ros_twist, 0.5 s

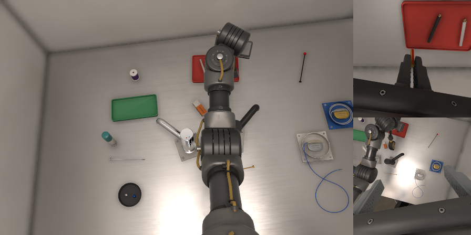R 475 -24 600, 32 19 -93, 50 -86 0, 110. L 743 190 97, 40 -10 -91, 25 97 0, 7. Base. Camera 164 301 976, 37 9 -93, 1 -100 -9

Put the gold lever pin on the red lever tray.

right_twist: {linear: {x: 0.000, y: 0.000, z: 0.000}, angular: {x: 0.00, y: 0.00, z: 0.00}}
right_gripper: {position: 0.110}
left_twist: {linear: {x: 0.001, y: -0.001, z: -0.026}, angular: {x: 0.00, y: 0.00, z: 0.00}}
left_gripper: {position: 0.007}
cmd_vel: {linear: {x: 0.000, y: 0.000}, angular: {z: 0.000}}
